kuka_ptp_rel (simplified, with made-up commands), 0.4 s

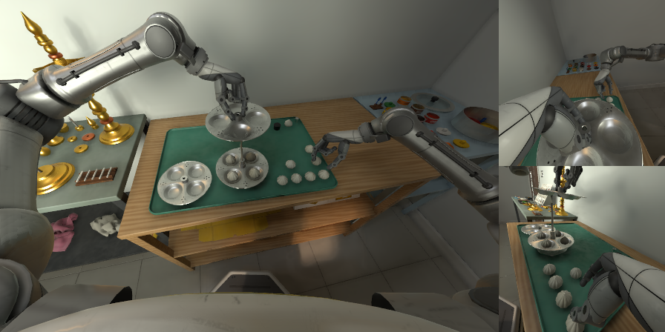R joints 27 64 -20 119 97 -69 3, 530 -256 76, -30 28 -91, 67 74 1, 27, tips 14 21 134, 17 80 135, 6 47 80, -11 43 71. L joints 73 56 -48 115 104 -65 25, 561 45 253, -33 -22 -92, -55 83 0, 8, tips 16 -33 134, 17 -68 135, 7 -49 68, -11 -47 60. Torso joints 642. Camera 131 0 535, 63 1 -77, 2 -100 0

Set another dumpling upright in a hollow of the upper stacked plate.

R: PTP_REL {A1 -3.07, A2 1.23, A3 1.48, A4 -2.32, A5 1.88, A6 0.25, A7 -5.09}
L: PTP_REL {A1 -1.74, A2 1.23, A3 -0.67, A4 6.33, A5 -3.36, A6 2.31, A7 5.25}
L: GRIP(0.0)
